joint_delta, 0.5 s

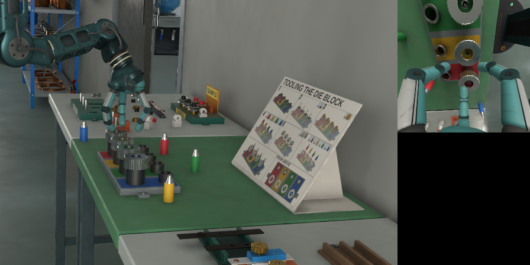R joints -26 -6 109 -34 -82 -122, 374 75 914, -1 0 -100, -83 56 1, 62, tips 0 -39 153, 34 20 152, -34 19 152. Torso joints 829. Base. Camera 25 -1561 1296, 31 92 -23, 95 -31 6

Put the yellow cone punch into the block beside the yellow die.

R734531481516515443501t500500499i500500500m501500500 B500500500
